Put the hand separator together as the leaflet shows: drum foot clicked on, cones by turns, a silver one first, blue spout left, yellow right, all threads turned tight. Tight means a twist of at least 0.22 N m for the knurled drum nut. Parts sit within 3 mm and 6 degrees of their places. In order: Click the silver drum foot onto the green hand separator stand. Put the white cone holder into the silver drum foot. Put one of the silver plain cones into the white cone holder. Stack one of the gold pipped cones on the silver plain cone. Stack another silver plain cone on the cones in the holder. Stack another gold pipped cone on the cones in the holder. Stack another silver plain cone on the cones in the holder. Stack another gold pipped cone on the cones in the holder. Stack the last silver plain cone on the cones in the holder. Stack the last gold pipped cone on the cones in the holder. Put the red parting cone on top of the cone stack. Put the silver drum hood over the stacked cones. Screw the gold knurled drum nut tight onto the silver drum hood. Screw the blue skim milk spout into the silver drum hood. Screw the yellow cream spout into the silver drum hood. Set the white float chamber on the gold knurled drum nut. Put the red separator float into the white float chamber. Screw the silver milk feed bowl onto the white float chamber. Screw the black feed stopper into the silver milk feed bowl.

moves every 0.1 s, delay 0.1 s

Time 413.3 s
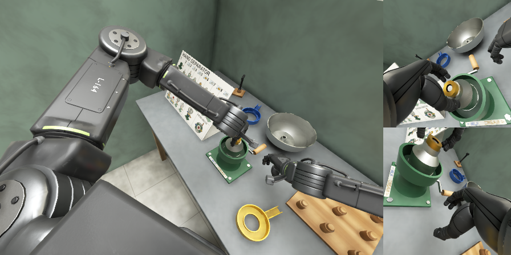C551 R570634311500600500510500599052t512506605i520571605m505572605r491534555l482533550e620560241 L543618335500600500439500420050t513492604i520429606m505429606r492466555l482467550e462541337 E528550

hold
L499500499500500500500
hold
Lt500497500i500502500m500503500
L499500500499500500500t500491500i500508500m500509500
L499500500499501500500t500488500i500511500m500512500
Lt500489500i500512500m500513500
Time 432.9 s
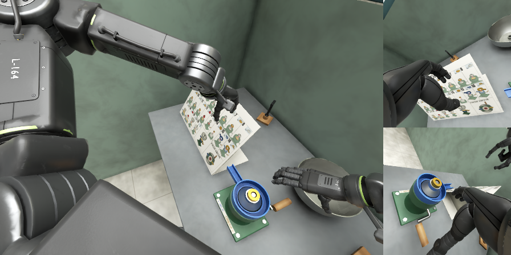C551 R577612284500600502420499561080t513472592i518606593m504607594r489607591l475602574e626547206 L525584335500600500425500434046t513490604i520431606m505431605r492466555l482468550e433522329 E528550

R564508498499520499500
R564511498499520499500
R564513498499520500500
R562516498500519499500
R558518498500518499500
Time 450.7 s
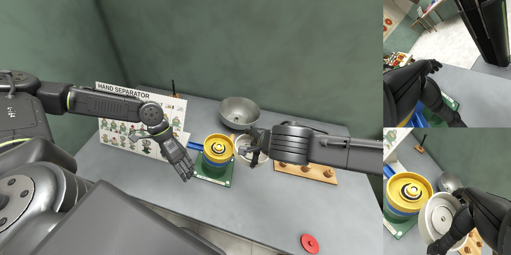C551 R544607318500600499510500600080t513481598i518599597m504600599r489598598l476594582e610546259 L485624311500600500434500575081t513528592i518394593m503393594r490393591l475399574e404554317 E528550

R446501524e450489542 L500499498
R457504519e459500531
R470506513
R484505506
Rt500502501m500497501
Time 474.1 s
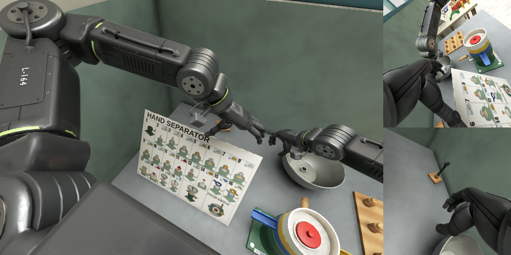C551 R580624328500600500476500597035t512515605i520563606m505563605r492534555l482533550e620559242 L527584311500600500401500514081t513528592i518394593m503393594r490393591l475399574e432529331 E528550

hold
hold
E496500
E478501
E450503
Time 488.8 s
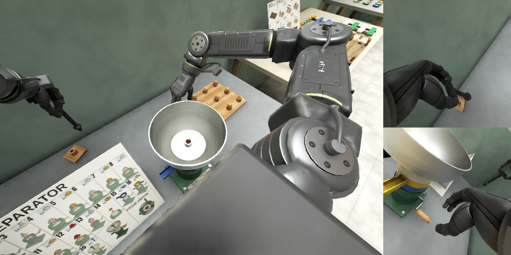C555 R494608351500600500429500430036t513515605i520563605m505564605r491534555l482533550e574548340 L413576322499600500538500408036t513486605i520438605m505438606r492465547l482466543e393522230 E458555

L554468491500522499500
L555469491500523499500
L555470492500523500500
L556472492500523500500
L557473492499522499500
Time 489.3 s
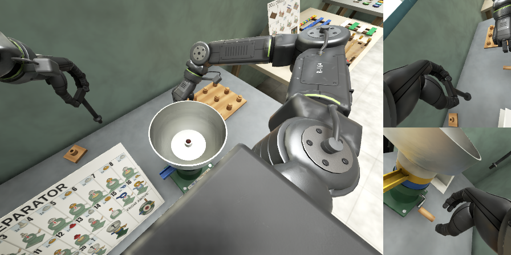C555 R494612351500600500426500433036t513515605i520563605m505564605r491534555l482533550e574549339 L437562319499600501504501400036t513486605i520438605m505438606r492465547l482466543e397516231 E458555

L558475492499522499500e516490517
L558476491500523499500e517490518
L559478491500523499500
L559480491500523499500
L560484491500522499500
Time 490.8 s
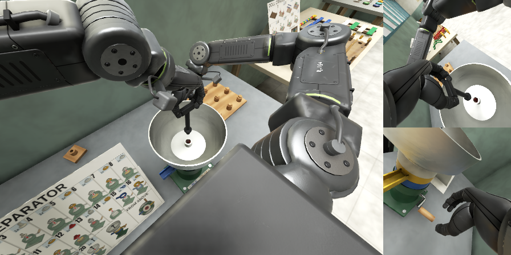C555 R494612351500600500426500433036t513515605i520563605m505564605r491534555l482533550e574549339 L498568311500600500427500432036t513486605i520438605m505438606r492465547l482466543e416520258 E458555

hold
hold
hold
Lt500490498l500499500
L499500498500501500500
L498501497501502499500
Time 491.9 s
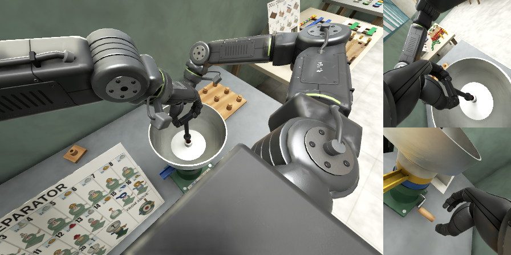C555 R494612351500600500426500433036t513515605i520563605m505564605r491534555l482533550e574549339 L497575311501600501425502434036t513487604i520438605m505439606r491464547l481465543e414524258 E458555

hold
hold
L501502499500501500500
L502505500
L503510500500501500500t499491499
L502515499500501500500
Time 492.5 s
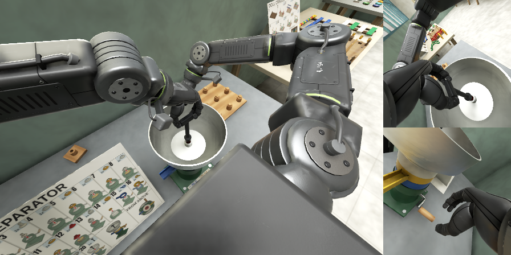C555 R494612351500600500426500433036t513515605i520563605m505564605r491534555l482533550e574549339 L498576311501600501424501435036t513487604i520438605m505439606r491464547l481465543e414525259 E458555

L500516498
L500513498
L500508498
Lt501490499
hold
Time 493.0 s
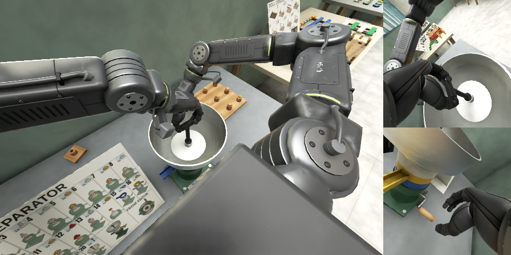C555 R494612351500600500426500433036t513515605i520563605m505564605r491534555l482533550e574549339 L498582311502600500424501436036t512487604i520438605m505439606r491464547l481465543e414528260 E458555

hold
hold
L500499499
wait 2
L500500498
Lt501494500i500502500m500503500
L499501498500499500500t500499500i500501500m500501500
Lt500501500i500499500m500499500
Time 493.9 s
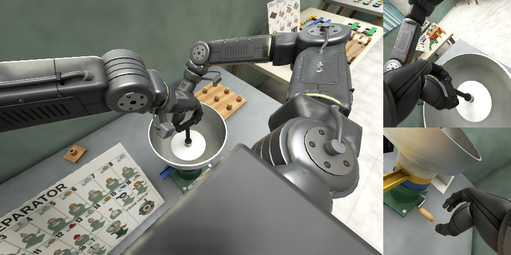C555 R494612351500600500426500433036t513515605i520563605m505564605r491534555l482533550e574549339 L498581311501600500424501436036t512487605i520438605m505438606r491464547l481465543e414528260 E458555

Lt500502500i500498500m500498500
L500497498t500502500i500498500m500497500
L500488498t500503500i500497500m500497500
L499478497t500506500i500492500m500491500r500501502l500501502
L498470494500503500500t500504500m500493499r500501503
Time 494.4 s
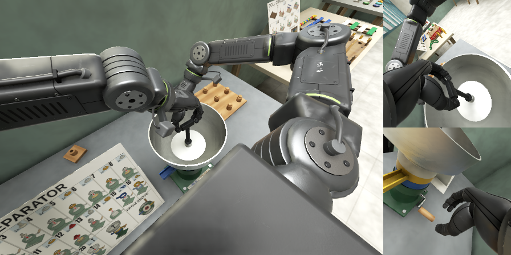C555 R494612351500600500426500433036t513515605i520563605m505564605r491534555l482533550e574549339 L498579311501600500424501435043t512490605i520435605m505435606r491464547l481465543e414527260 E458555

L494470485500506500500r500502506l501502505
L487477471500510500500t501500500l501501502
L481487459500513500500r500500503l501502503e474502477
L477498451500515501500r500500502l501501502
L476505448500516501500
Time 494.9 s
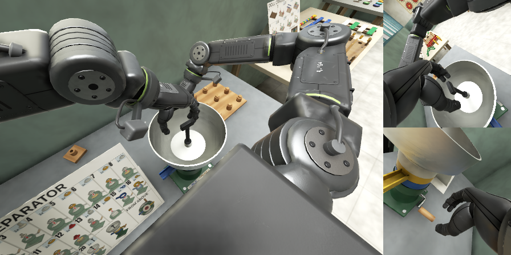C555 R494612351500600500426500433036t513515605i520563605m505564605r491534555l482533550e574549339 L493569301501600501416501445052t513493605i520429605m505429605r491466553l482467547e408525254 E458555

L477510449499515501500r500500502
L480511454499514501500l500500501
L485511464499511501500
L490507476499508501500l500500501
L495504487
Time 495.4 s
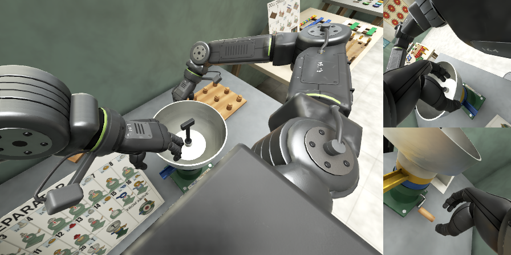C555 R494612351500600500426500433036t513515605i520563605m505564605r491534555l482533550e574549340 L484573282500600501407501463052t513493605i520429605m505428605r491466555l482468549e396531242 E458555

hold
hold
L500500498
hold
hold
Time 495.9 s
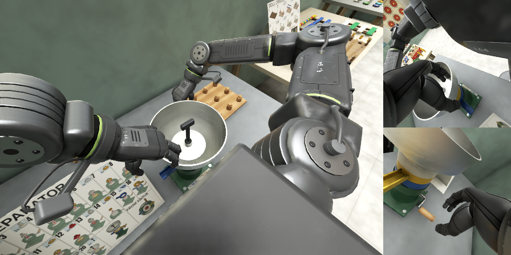C555 R494612351500600500426500433036t513515605i520563605m505564605r491534555l482533550e574549339 L483574280499600500406500466052t513493605i520429605m505428605r491466555l482468550e395533240 E458555

hold
hold
hold
hold
hold
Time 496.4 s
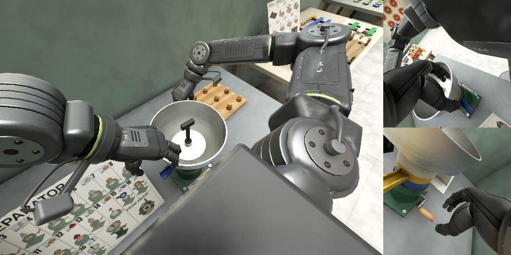C555 R494612351500600500426500433036t513515605i520563605m505564605r491534555l482533550e574549339 L483574280499600500406499466052t513493605i520429605m505428605r491466555l482468550e395533240 E458555

done
